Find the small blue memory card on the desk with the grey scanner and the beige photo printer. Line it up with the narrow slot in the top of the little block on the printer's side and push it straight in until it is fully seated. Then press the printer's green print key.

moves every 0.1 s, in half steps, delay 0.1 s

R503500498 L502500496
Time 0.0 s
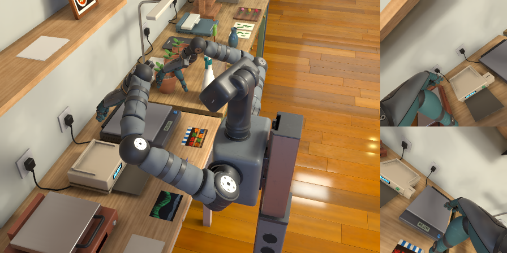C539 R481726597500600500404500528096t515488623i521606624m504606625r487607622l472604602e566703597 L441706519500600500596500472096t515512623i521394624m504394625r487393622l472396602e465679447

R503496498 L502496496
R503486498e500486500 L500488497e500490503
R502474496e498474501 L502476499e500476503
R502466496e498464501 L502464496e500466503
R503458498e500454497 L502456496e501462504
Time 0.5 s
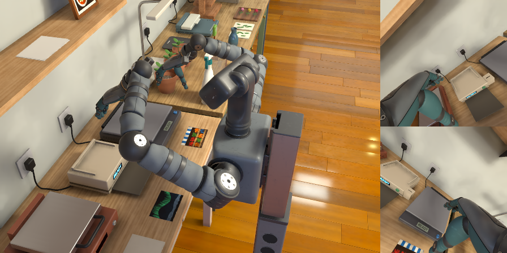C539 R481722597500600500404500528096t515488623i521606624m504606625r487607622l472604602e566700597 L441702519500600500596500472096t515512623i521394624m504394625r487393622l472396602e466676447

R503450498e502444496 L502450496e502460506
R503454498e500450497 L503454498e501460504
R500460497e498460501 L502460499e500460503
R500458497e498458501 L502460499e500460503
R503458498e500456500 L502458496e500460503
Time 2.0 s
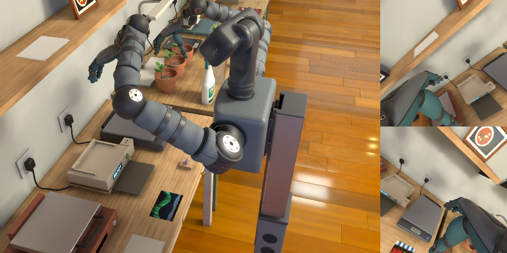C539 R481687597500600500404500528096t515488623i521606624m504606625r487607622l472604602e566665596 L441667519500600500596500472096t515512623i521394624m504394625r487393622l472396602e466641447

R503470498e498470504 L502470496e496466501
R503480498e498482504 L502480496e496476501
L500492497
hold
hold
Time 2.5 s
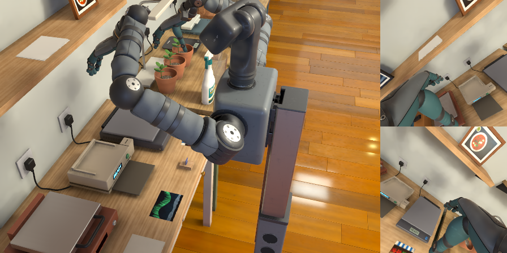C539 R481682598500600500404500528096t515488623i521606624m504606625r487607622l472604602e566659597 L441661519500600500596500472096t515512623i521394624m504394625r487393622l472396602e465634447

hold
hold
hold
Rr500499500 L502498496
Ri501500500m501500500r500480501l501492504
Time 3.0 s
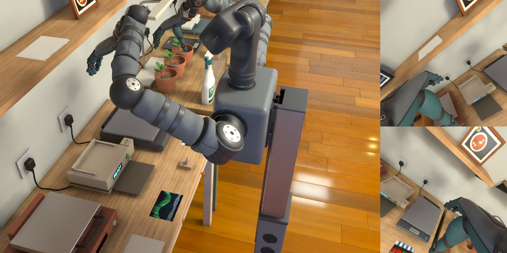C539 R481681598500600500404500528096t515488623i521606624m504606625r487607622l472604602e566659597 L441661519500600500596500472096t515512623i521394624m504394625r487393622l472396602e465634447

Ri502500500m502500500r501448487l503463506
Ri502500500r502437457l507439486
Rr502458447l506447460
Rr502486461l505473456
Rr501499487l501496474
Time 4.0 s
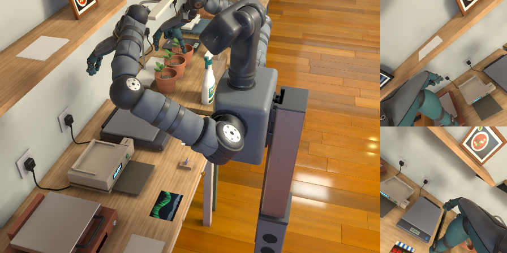C539 R481683597500600500404500528091t515493624i523597626m506601625r490540567l479539560e566660597 L441661519500600500596500472096t515512623i521394624m504394625r487393622l472396602e465634447

R495548479t500512500i500489500m500488500e456610514
R495554479501500502500t500512500i500489500m500488500e465598503
R496570471t500512500i500488500m501488500
R498588462t500512500i500488500m501488500
R495592459501500502500t500511500i500488500m500488500e499578478
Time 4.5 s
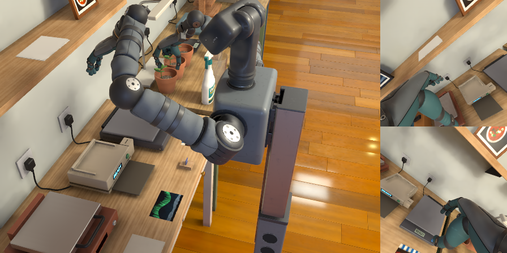C539 R478700591499600500404499528053t515511625i524578626m506581625r490540566l479539559e558684598 L441661519500600500596500472096t515512623i521394624m504394625r487393622l472396602e465634447

R496594456t500510500m500488500e503576473
R500594456501500502500t500509500i500494500m500490500e513566471
R502592454t500509500i500496500m500495500
R507592451501500502500t500504500m500497500
R513590449501500504500t500500499
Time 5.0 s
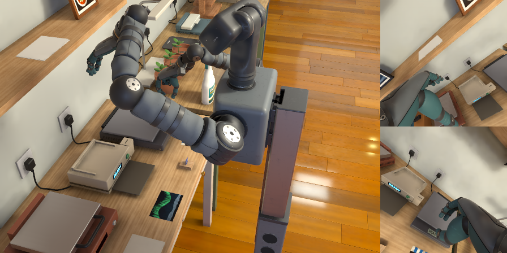C539 R477724580498600501404498528027t515525625i524567626m506567625r490540566l479539559e561703591 L441661519500600500596500472096t515512623i521394624m504394625r487393622l472396602e465634447

R520586446t500505499i499496499m500496499r500501499
R526582444t500502500i500500499m500499500r500501500
R532578442501500502500i500501500
R537576442
R540576442501500502500m500501500
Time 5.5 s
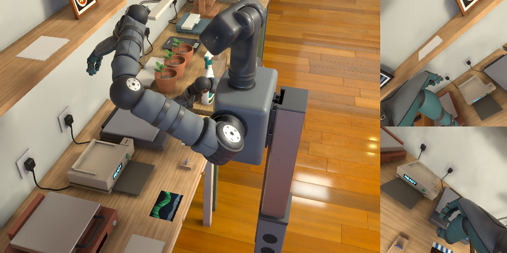C539 R483748565496600501404496528021t515529624i524565625m506564625r490541566l479539559e572715578 L441661519500600500596500472096t515512623i521394624m504394625r487393622l472396602e465634447

R539576445
R538576450
R536570457
R528552470
R519534482
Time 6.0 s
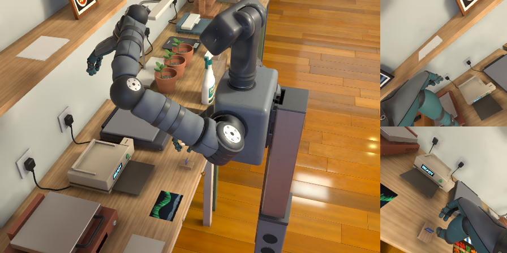C539 R494771550495600501404495528022t515528624i524566625m506565625r490541566l479539559e584720562 L441661519500600500596500472096t515512623i521394624m504394625r487393622l472396602e465634447

R509518491
hold
hold
R502498499
hold
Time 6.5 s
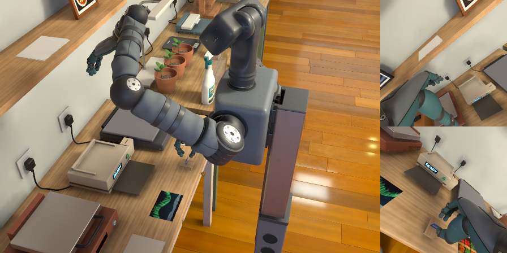C539 R496774549495600501404495528022t515528624i524566625m506565625r490541566l479539559e586720559 L441661519500600500596500472096t515512623i521394624m504394625r487393622l472396602e465634447

hold
hold
R503498498
hold
hold
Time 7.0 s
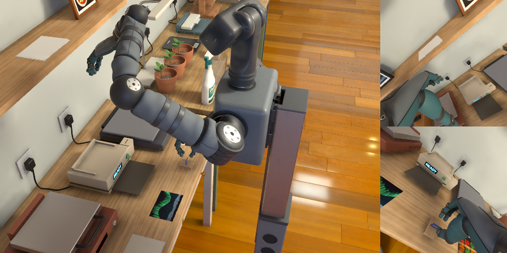C539 R496774549495600501404495528022t515528624i524566625m506565625r490541566l479539559e587720559 L441661519500600500596500472096t515512623i521394624m504394625r487393622l472396602e465634447

hold
R500508497t500501500i500499500
R500518497t500507498i500497499m500497499r500500499
R500526497t500502500i500498500m500498500r500499500
R499530498t500504499i500498499m500498499
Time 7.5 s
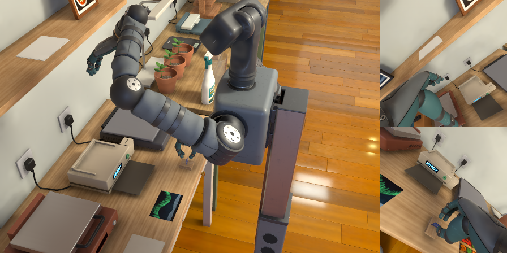C539 R496777549495600501404495528017t515532624i524564625m506564625r490541566l479539559e587720558 L441661519500600500596500472096t515512623i521394624m504394625r487393622l472396602e465634447

R499526498t501510497i499495498m500495498r500500498l500500498
R500518497t500499500i500499500m500499500r500501500l500500501
Rt500505499i500498500m500497500r500501499l500500499
R502502499t501510497i499495499m499495498r500500497l500500498
R502500499t500497501i500502501m500501501r500500501l500500501
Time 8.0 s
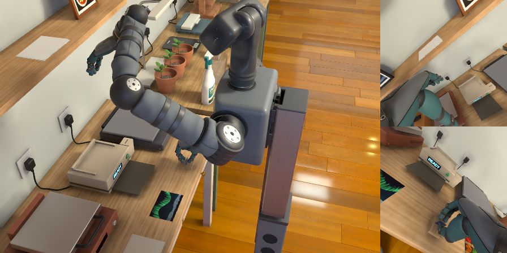C539 R496782549495600501404495528009t515537623i523561624m506560624r490541565l478539559e586722556 L441661519500600500596500472096t515512623i521394624m504394625r487393622l472396602e465634447

Rt500500501i500500501m500499500r499500500l501500500
Rt500505498i500497499m500496499r500501499l501501499
Rt502516494i499491497m499491497r500500497
Rt499496502i501500501m500501502r500499502l500500502
Rt499494502i501503501m500503501r500499503
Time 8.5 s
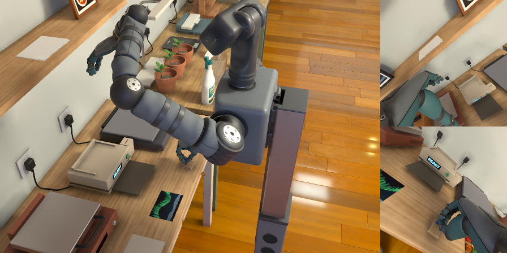C539 R496782549495600501404495528000t516543621i523557624m506556623r490541563l479540557e586722556 L441661519500600500596500472096t515512623i521394624m504394625r487393622l472396602e465634447

Rt500502499i500499499m500499499r500500501l500499500
Rt502515494i498492497m500492496r500500497l500500497
Rt502517494i498491498m500491497l501500497
Rt499494502i500504501m500503501r500500502l500500502
Rt500501500i500500499m499500500r500501501l500500501
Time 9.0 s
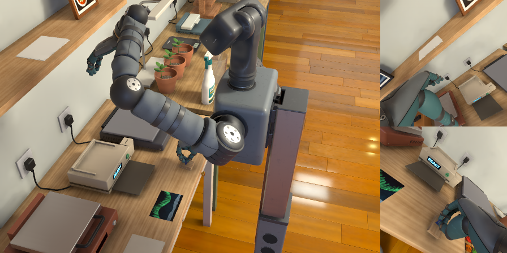C539 R496782549495600501404495528000t516543622i523556624m506555623r490540563l479539557e586722556 L441661519500600500596500472096t515512623i521394624m504394625r487393622l472396602e465634447

Rt501509496i500496498m500496498r500501498l500501499
R502496499t502515494i499492498m500492497r500500497
R502486499r500500497l501501498
R500476497i499493498r500500497l501501498
R502472496t501513495l500500498
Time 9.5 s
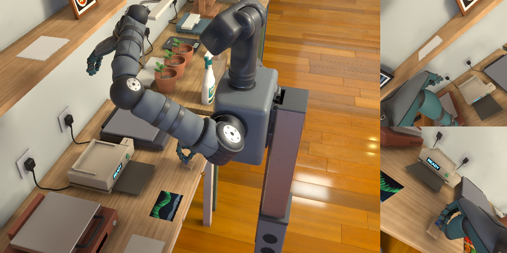C539 R496780549495600501404495528000t516543622i523556624m506555624r490540561l479540556e586721557 L441661519500600500596500472096t515512623i521394624m504394625r487393622l472396602e465634447

R503476498i499493497m499493497r500500497l500500498
R502486499l500500498
hold
Rt501514494r500501498l500501498
hold
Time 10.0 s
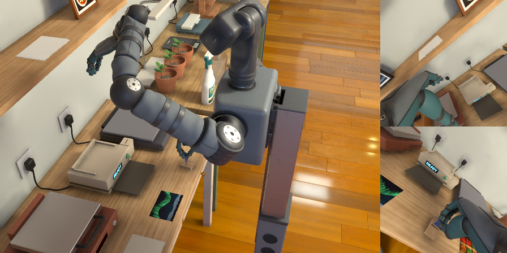C539 R496776549495600501404495528000t516543622i523556624m506555624r490540558l479541553e586720558 L441661519500600500596500472096t515512623i521394624m504394625r487393622l472396602e465634447

R497498500
R488492504r499501499
R473484507501498502500
R452470512502498503500
R436460517502498503500
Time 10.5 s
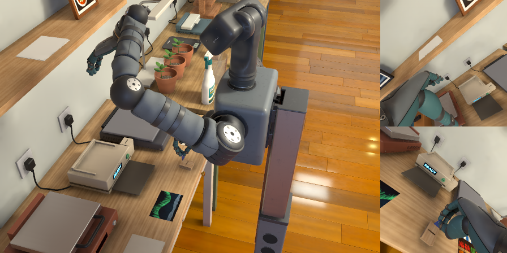C539 R491774550495600502404494527000t516543622i523556624m506555624r490542556l478542551e584722559 L441661519500600500596500472096t515512623i521394624m504394625r487393622l472396602e465634447

R422456519502496506500
R416456521502494506500
R413458523502494506500
R411462524503496508500
R411470524503496508500
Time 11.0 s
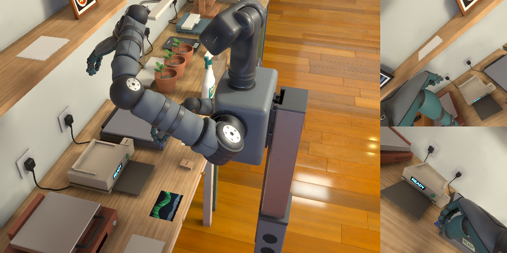C539 R470763556490599503403490524000t516543622i523556624m506555624r490542556l478542551e563728566 L441661519500600500596500472096t515512623i521394624m504394625r487393622l472396602e465634447

R409478524502496506500
R404486524502496506500
R407494525502496506500
R419504521
R436512517
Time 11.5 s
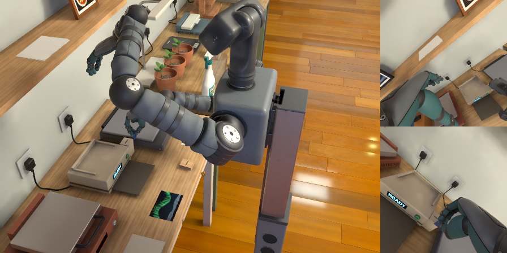C539 R444758564485599504403485520000t516543622i523556624m506555624r490542556l478542551e540728568 L441661519500600500596500472096t515512623i521394624m504394625r487393622l472396602e465634447

R461518508
R485520503501500502500
hold
R503502498
hold
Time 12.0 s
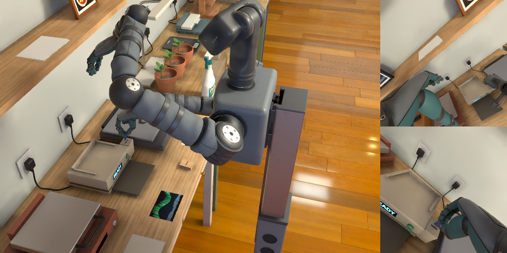C539 R434762567485599505403484519000t516543622i523556624m506555624r490542556l478542551e531727566 L441661519500600500596500472096t515512623i521394624m504394625r487393622l472396602e466634447

R500500497
hold
hold
R502504496
R502508496
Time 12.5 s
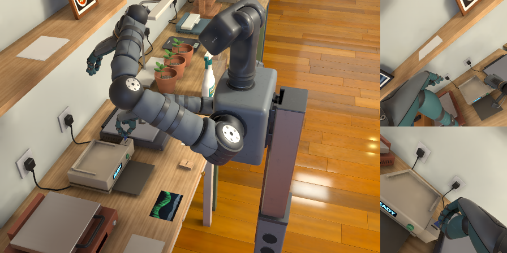C539 R434763566485599505403484519000t516543622i523556624m506555624r490542556l478542551e531727566 L441661519500600500596500472096t515512623i521394624m504394625r487393622l472396602e466634447

R502508499
R502506499
R500508497
R500508497
R502508499
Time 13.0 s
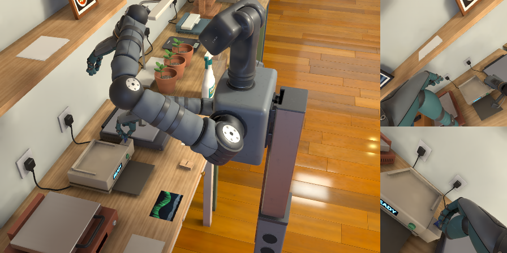C539 R433765566485599505403484519000t516543622i523556624m506555624r490542556l478542551e531728565 L441661519500600500596500472096t515512623i521394624m504394625r487393622l472396602e466634447

R503508498
R503508498
R502508499
R502510499
R502510499
